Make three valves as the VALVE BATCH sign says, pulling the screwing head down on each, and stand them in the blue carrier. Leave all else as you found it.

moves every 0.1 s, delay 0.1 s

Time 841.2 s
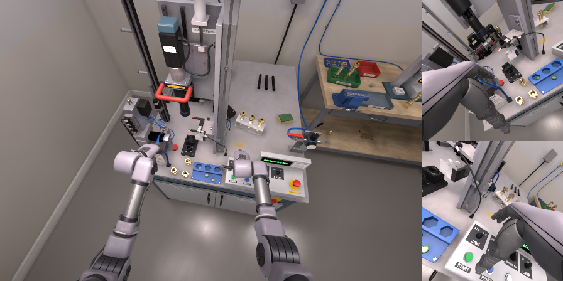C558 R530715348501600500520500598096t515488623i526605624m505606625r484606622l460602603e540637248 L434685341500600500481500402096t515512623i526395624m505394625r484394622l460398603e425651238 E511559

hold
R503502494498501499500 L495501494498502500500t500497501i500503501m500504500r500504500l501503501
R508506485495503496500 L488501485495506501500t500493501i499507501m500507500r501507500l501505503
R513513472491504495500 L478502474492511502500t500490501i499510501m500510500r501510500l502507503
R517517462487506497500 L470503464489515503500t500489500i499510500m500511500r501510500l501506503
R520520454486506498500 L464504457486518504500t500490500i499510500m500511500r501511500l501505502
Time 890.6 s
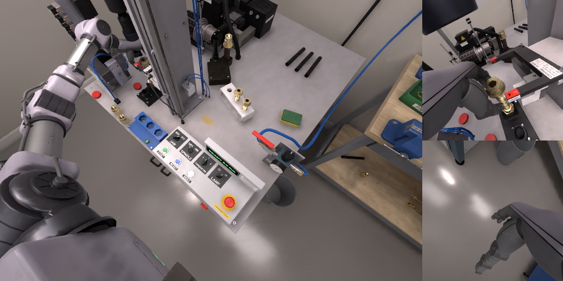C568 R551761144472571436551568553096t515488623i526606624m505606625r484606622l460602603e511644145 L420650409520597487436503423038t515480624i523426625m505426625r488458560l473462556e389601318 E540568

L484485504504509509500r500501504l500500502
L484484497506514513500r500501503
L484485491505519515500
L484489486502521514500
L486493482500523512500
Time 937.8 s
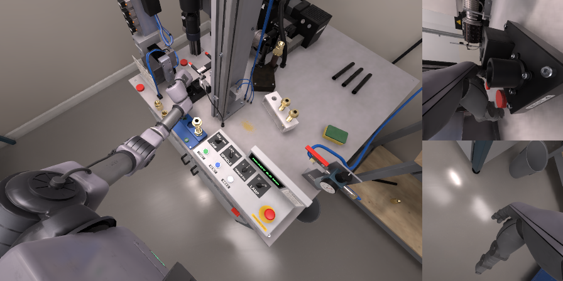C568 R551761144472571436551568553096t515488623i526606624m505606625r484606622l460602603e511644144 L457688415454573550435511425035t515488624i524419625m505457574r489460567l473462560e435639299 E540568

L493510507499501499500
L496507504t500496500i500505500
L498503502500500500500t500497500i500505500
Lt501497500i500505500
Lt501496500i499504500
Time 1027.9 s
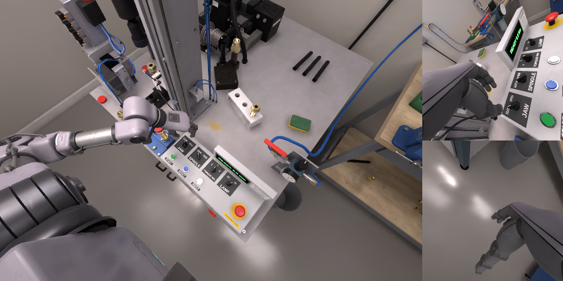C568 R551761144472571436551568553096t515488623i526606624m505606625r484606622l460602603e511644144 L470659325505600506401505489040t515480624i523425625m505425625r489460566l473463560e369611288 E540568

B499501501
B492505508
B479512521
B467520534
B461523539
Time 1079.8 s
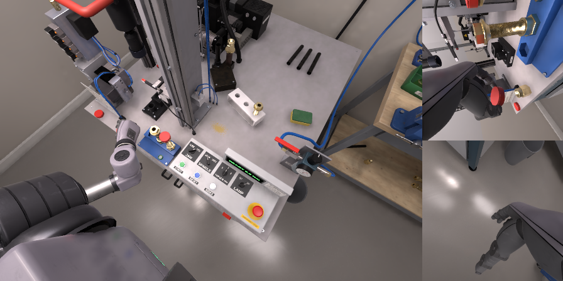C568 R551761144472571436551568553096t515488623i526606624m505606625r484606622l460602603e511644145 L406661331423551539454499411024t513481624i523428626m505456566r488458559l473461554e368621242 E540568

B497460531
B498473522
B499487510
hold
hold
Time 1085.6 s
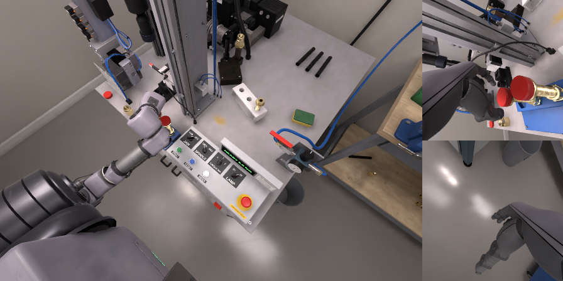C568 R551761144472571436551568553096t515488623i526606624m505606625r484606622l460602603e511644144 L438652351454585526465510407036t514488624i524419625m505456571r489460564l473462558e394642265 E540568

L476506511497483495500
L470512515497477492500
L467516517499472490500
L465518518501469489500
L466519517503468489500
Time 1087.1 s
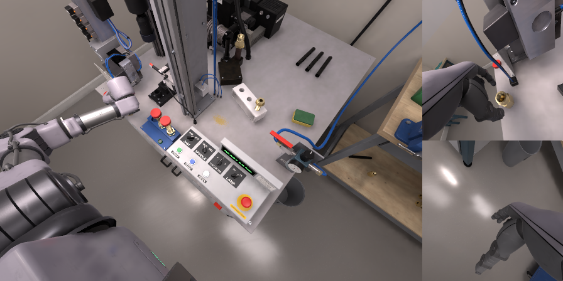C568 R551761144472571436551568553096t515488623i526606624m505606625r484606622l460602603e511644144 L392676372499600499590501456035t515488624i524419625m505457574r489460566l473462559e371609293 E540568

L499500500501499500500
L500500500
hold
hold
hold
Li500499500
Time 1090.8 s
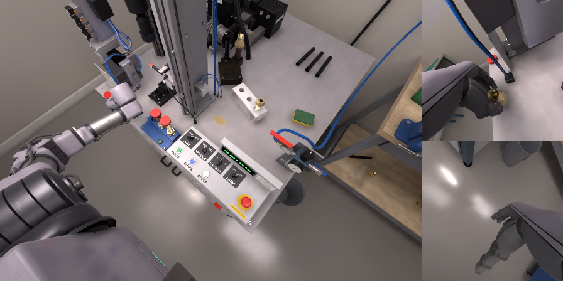C568 R551761144472571436551568553096t515488623i526606624m505606625r484606622l460602603e511644144 L391686373500600500589500455033t515479625i523430626m505433625r489460566l473462559e377619289 E540568

Lt500492498i500505499m500503499
Lt500490498r500500499l500500499
Lt500490498m500503498r500500498l500500498
hold
Li500504499r500499498
Ll500500499
L500500500
L500499500
L500498499
L500496500t501492499
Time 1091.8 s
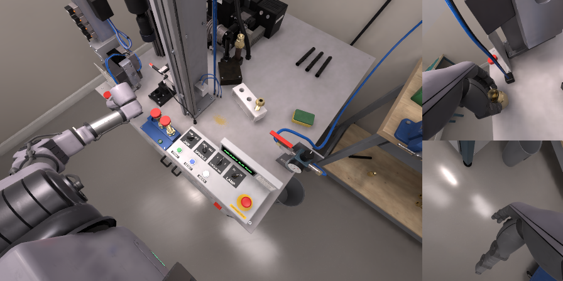C568 R551761144472571436551568553096t515488623i526606624m505606625r484606622l460602603e511644144 L391686373500600500590500455029t515477624i522432625m505435625r489459563l473462557e376619289 E540568

L500490500t501492499i500503500m500504499r500500499
L501484500500501500500t501491498i500504499m500505498l500500499
L507482499499506501500t501490498i500506499m500507498
L515482497497512502500t501488498i499507499r500500499
L521487497494520502500t501487497m500508497
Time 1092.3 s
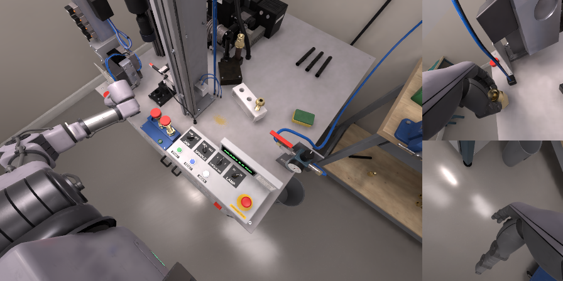C568 R550761144471571436551568553096t515488623i526606624m505606625r484606622l460602603e511644144 L392680372499600500588501452027t515476624i522433625m505434625r489459562l473462556e372613291 E540568

L523491500490526502500t501485496i499507498m500509497
L523494503487530501500t501484496i499508498r500500499
L522495506485531500500t501483496l500499499
L520495508485533500500t501482496i499509498m500510496
L519496508485533499500t501481495m500511496
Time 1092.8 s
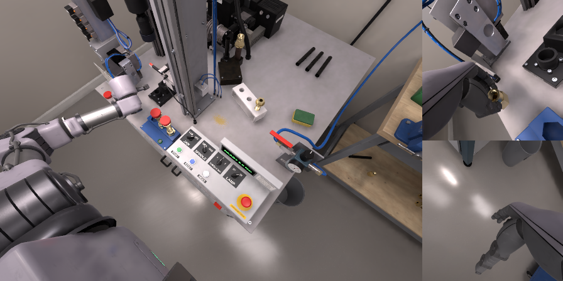C568 R551761144472571436551568553096t515488623i526606624m505606625r484606622l460602603e511644145 L404675372492598482556490418026t515475624i522433625m505435625r489459561l473462555e372610294 E540568

L517496508486532498500t501480494i499510497m500512495r500500499
L517496509486532497500t502479494i499511497l500500499
L515495510486532496500t502478493m500513494
L515494510487531495500
L514493511488530493500t502476492i499512496m500514494r500499499
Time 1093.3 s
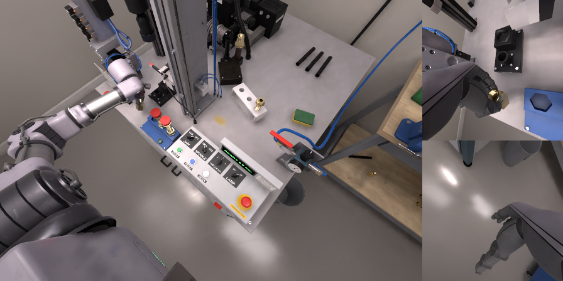C568 R551761144472571436551568553096t515488623i526606624m505606625r484606622l460602603e511644144 L412673376479591465499464407026t515475624i522434625m505435626r488459560l473461554e378612300 E540568

L514493512489531491500
L513493513491530490500t502474492i499514496m500515493l500500499
L513492515493528488500t503473491m500516493r500500499
L514490518496523486500
L515489521499518485500t503471490i499515495m500517492
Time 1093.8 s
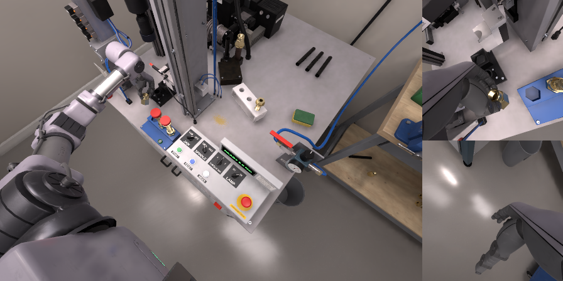C568 R551761144472571436551568553096t515488623i526606624m505606625r484606622l460602603e511644144 L420670382474588461445453431025t515475624i522434625m505435626r488458559l473461553e389614309 E540568

L516488525504512484500t503470489l500499499
L517488528510507483500t504469489i499516495m500518492
L516490527515504483500t504468488m500518491r500499499
L516493525519503483500t504467487i499517494m500519491
L515496520521502484500
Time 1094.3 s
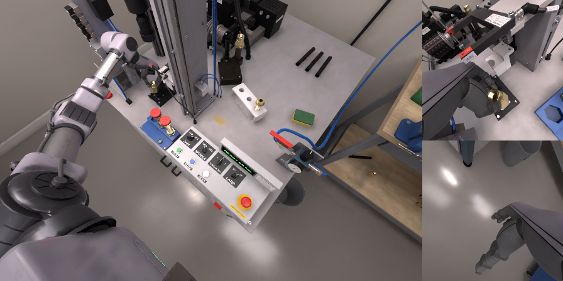C568 R551761144472571436551568553096t515488623i526606624m505606625r484606622l460602603e511644144 L430665396495597476421482442025t515474624i522434625m505435626r488458558l472460552e396612316 E540568

L514498517522501486500t505465486i499518494m500520490r500500499
L511500511519500492500
L510502507516500497500t505463484i499519493m500521489l500500499
L507508503511501500500
L503512501505501500500
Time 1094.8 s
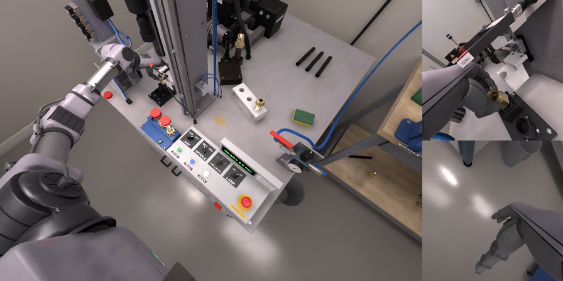C568 R551761144472571436551568553096t515488623i526606624m505606625r484606622l460602603e511644144 L437664405514598511419517444025t515474624i522434625m505435626r488457557l472460552e388611311 E540568

L501509500502500500500
hold
hold
hold
hold
hold
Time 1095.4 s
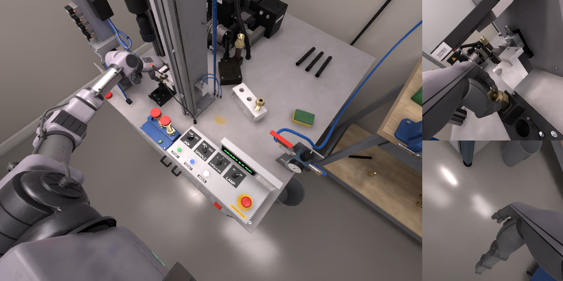C568 R551761144472571436551568553096t515488623i526606624m505606625r484606622l460602603e511644145 L438668405513598516418520446025t515474624i522434625m505435626r488457556l472460551e389614309 E540568

L500499501
hold
L500499501
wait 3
L499501501500499499500
L499503502501498499500
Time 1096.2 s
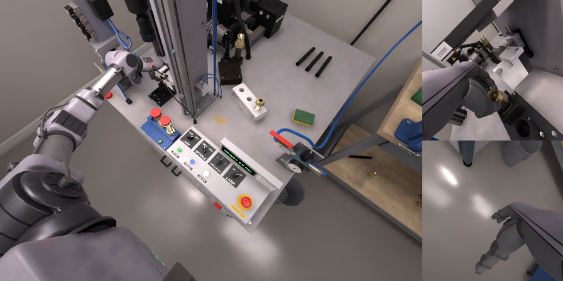C568 R551761144472571436551568553096t515488623i526606624m505606625r484606622l460602603e511644145 L438668406514598516419520446025t515474624i522434625m505435626r488457556l472460551e389614309 E540568

L499504501
L498502498500499500500
L497500497
L496500496
L497500497499500501500
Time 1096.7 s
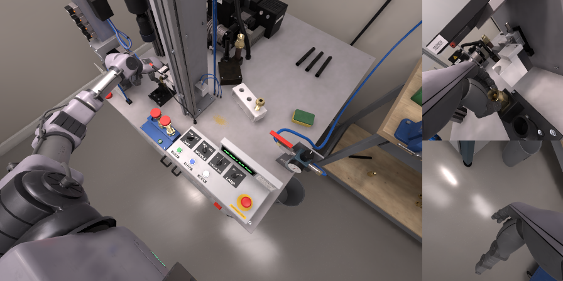C568 R551761144472571436551568553096t515488623i526606624m505606625r484606622l460602603e511644145 L437669405514598517420521444025t515474624i522434625m505435626r488457556l472460551e388614308 E540568

L499500500496500504500
L501500502493500506500t506464485m500523488r500499499
L502500504491500508500
L502501505491500508500
L502502504492500508500
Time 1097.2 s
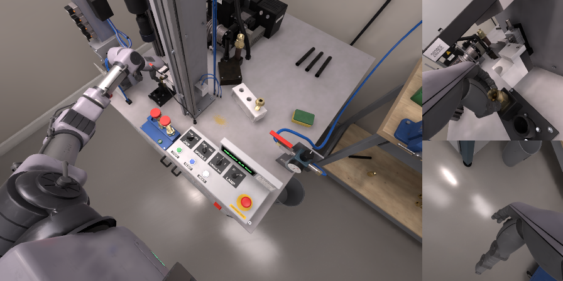C568 R551761144472571436551568553096t515488623i526606624m505606625r484606622l460602603e511644144 L438670406506600507419509443025t515474624i522434625m505434626r488457556l472460551e394616311 E540568

L503502503494500506500
L502503502
L501504501
L500505501
L500505500
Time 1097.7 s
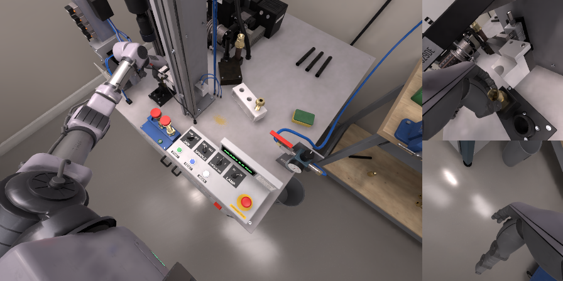C568 R551761144472571436551568553096t515488623i526606624m505606625r484606622l460602603e511644144 L439672407500600500418500443025t515474624i522434625m505435626r488457556l472460551e404618315 E540568

L499505500501500500500
L499504500
hold
L499503500500499500500
hold
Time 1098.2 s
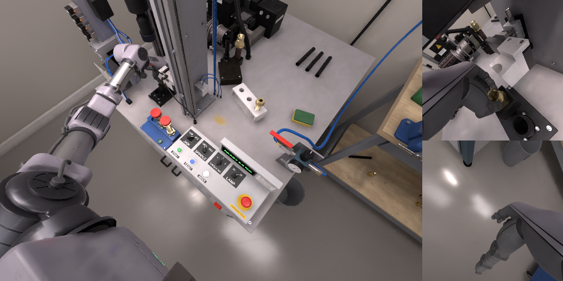C568 R551761144472571436551568553096t515488623i526606624m505606625r484606622l460602603e511644145 L439673407500600501418501443025t516475624i522434625m505435625r488457556l472460551e404618315 E540568

hold
L500501500500500500500t502480494i499509497m500511495
L500499500t500499500i500501500m500501500
Lt500501500i500499500m500499500
hold
Lt500500499i500499500m500499500
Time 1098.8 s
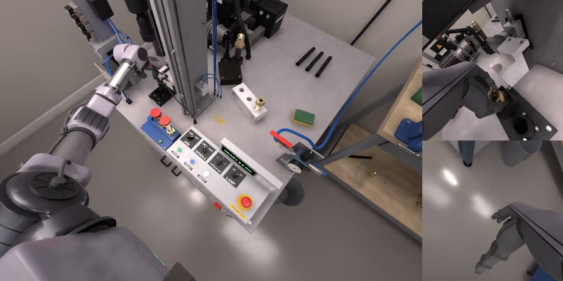C568 R551761144472571436551568553096t515488623i526606624m505606625r484606622l460602603e511644145 L439673407500600501418501442028t516477625i522433625m505435625r488457556l472460551e403618315 E540568

L500497500i500499500m500498500
L500489500500500501500t500504500i500495500m500494500
L500482500t500506500i501492500m500492500r500502504l500501504
L498480500499500497500m500493500r500503506l501502505
L495483498496499492500t500502500i500497500r500502507l501502506
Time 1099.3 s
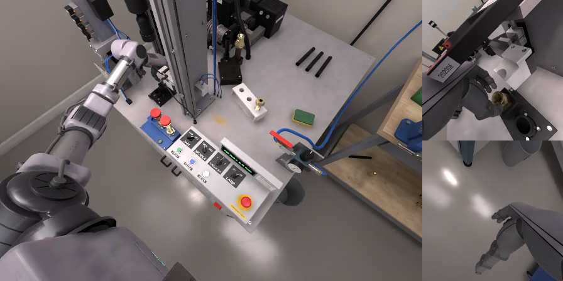C568 R551761144472571436551568553096t515488623i526606624m505606625r484606622l460602603e511644144 L439667407500600501418501442040t515482624i523426625m505427625r488458558l473461553e402617315 E540568

L491483495492497488500r500501506l500501504
L488481491488495486500t500499500r500501504l500500503
L487478484485492489500r500501503l500500502
L487478479483489496500
L489484479482485503500r500500501
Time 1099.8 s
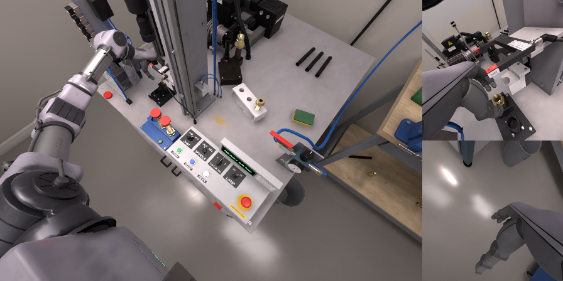C568 R551761144471571436551568553096t515488623i526606624m505606625r484606622l460602603e511644144 L434657401519597483425503433043t515482624i523425625m505425625r489460565l473462559e391608315 E540568

L492490481482480507500
L494494483483476509500
L494498485485474511500
L494501485487472512500
L494502483489471514500
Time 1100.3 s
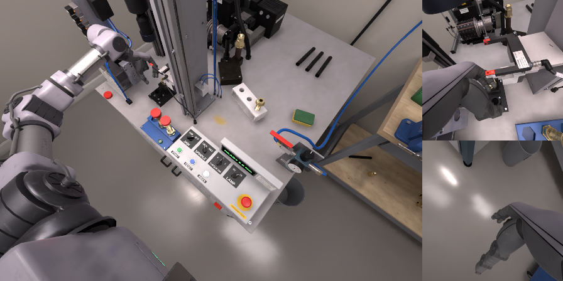C568 R551761144471571436551568553096t515488623i526606624m505606625r484606622l460602603e511644144 L430653390517591462460471413043t515482624i523425625m505425625r489460566l473462559e381600312 E540568

L492505480492470517500
L491507476495471520500
L490511468499475524500
L490514461504481527500
L492517455509489527500
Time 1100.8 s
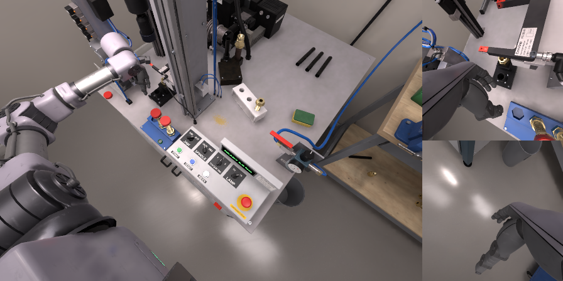C568 R551761144472571436551568553096t515488623i526606624m505606625r484606622l460602603e511644144 L424656377503592461520462410043t515482624i523425625m505425625r489460566l473462559e377601307 E540568

L495518450514495523500
L498520446518498515500
L502521444521497505500
L510524442522491493500
L517526445520487484500
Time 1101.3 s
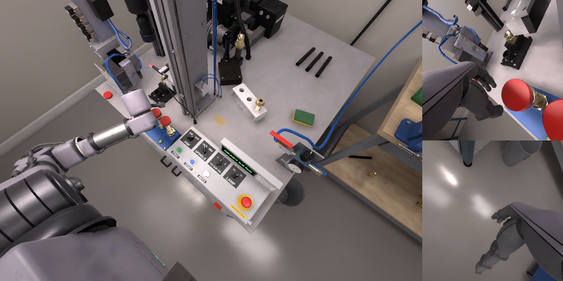C568 R550761144471571436551568553096t515488623i526606624m505606625r484606622l460602603e511644144 L423666351482598492538499407043t515482624i523425625m505425626r489460566l473462559e376622284 E540568

L521525455513492484500
L522525464506499488500
L520523476499508495500
L515521487494514500500
L509519495494512502500
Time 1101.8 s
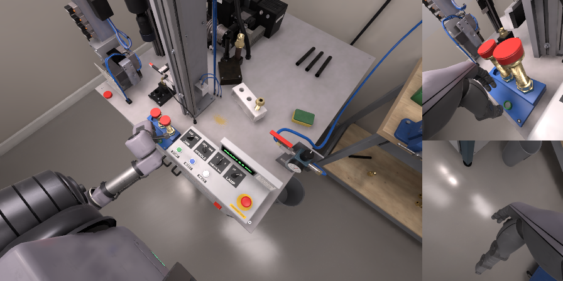C568 R551761144472571436551568553096t515488623i526606624m505606625r484606622l460602603e511644145 L434679332502600505540504409043t515482624i523425625m505425625r489460566l473462559e387638246 E540568

L504518498496508502500
L502511499
L501503500
L500500500
hold
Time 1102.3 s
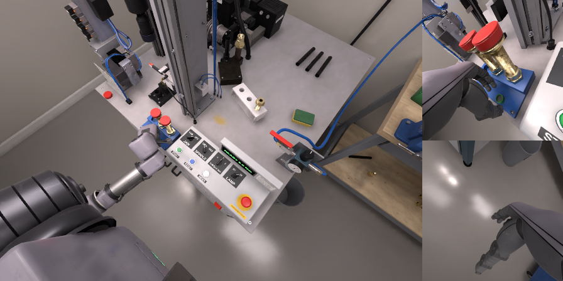C568 R551761144472571436551568553096t515488623i526606624m505606625r484606622l460602603e511644144 L435685331500600500531500405043t515482624i523425625m505425626r489460566l473462559e390640244 E540568

hold
hold
L500508501t500497500i500503500m500504500
L501516502t500495500i500505500m500505500
L501514501m500505500
L500508500t499496500i500505500m500505500
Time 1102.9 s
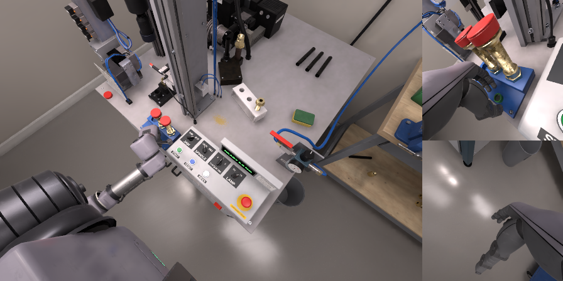C568 R551761144472571436551568553096t515488623i526606624m505606625r484606622l460602603e511644144 L435688331500600500531500405038t516480624i523427625m505428626r489460566l473462559e391640243 E540568

L499504500t499497500i500505500m500505500
Lt500497500i500505500m500505500
Lt500496500i500505500m500505500
L500501499t500496500i500505500m500505500
Lt500496500i500505500m500505500
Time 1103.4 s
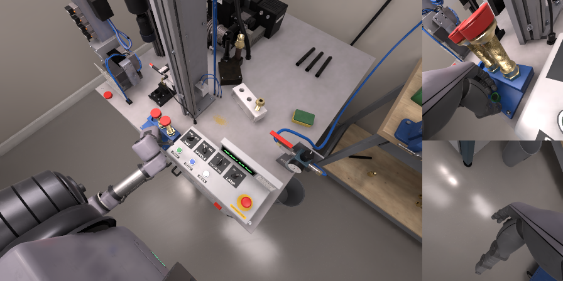C568 R551761144472571436551568553096t515488623i526606624m505606625r484606622l460602603e511644144 L436690331500600500531500405026t515476624i522434625m505435625r489460566l473462559e392641243 E540568

Lt500495500i500505500m500505500
Lt500495500i499505500m500505500
Lt500495500i499506500m500505500
Lt500498499i500502499m500501499
Lt501494498i500503498m500502498r500500499
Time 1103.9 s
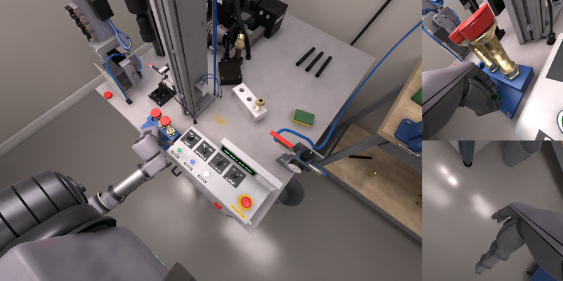C568 R551761144472571436551568553096t515488623i526606624m505606625r484606622l460602603e511644144 L436690331500600500531500405016t515472625i522440626m505442626r489460566l473462559e392641243 E540568

Lt501489497i500504498m500504498r500500497l500500498
Lt501487497i500506498m500505498
L500501500r500500497l500500497
Lm500505498r500500497
L500500500l500500498
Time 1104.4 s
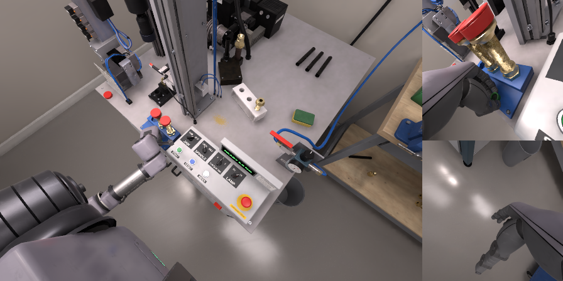C568 R551761144472571436551568553096t515488623i526606624m505606625r484606622l460602603e511644144 L436690331500600500531500405015t515471624i522441625m505442625r489460563l473462557e392641243 E540568

L500497499r500500497l500500498
L500490499
L499482500r500499497l500499498
L496481503503495498500
L491483507505489495500r500499498l500499498
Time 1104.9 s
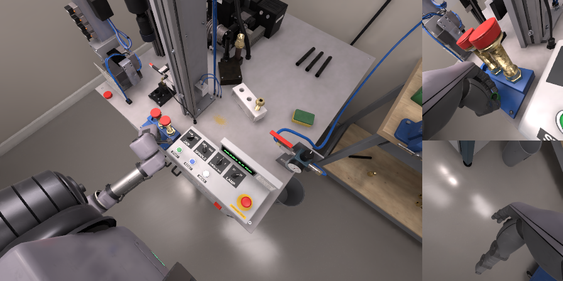C568 R551761144472571436551568553096t515488623i526606624m505606625r484606622l460602603e511644144 L435685331500600500532500405014t515471624i522440625m505442625r488460558l473462554e390640244 E540568

L484482515507483493500
L477479525508480493500r500499499l500499498
L473477537506482496500
L474476546501487501500
L481477554493494505500r500499499l500499499
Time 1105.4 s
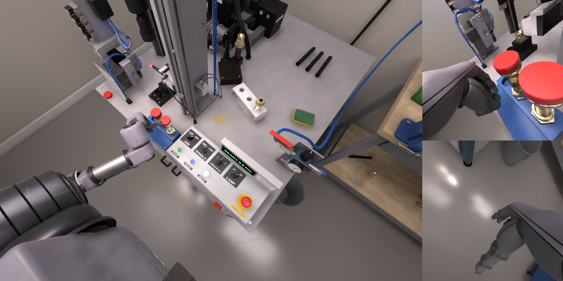C568 R550761144471571436551568553096t515488623i526606624m505606625r484606622l460602603e511644145 L425675344508599513559506419014t515471624i522440625m505442625r488458557l472461551e376629260 E540568

L490478558486501507500
L500480556480509503500
L507482548477516497500
L510483542479522490500
L511485536484525485500
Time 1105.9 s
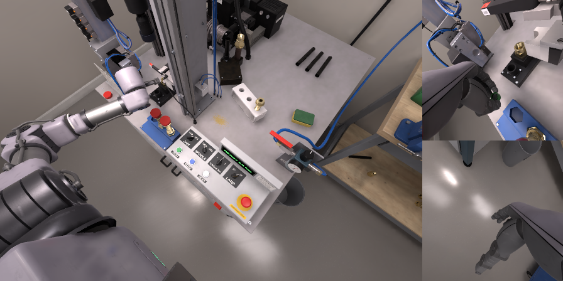C568 R551761144472571436551568553096t515488623i526606624m505606625r484606622l460602603e511644144 L423664372504598481547481414014t515471624i522440625m505442625r488457556l472460551e374611296 E540568

L511486531490528482500
L511487526496529480500
L509489522501529482500
L507492519505529484500
L507495516508528486500
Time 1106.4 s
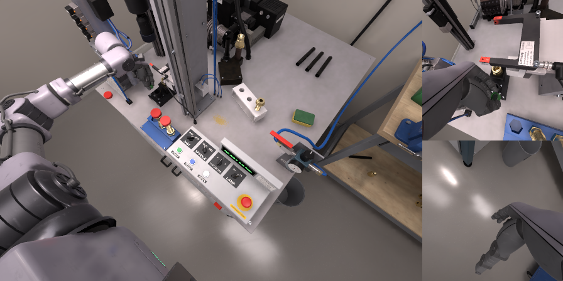C568 R550761144471571436551568553096t515488623i526606624m505606625r484606622l460602603e511644144 L429656386518591463489464407014t515471624i522440625m505442625r488457556l472460551e376598308 E540568

L506497514510527488500
L505498513512527489500
L505499512513526491500
L504501513514524492500
L505503514515521492500
